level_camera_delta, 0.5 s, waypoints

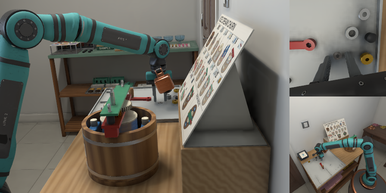R 38 457 1318, 0 100 0, 100 0 -2, 34. Camera 1284, -2 32 95, 100 7 0

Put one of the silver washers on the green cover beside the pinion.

R499510500500500500466
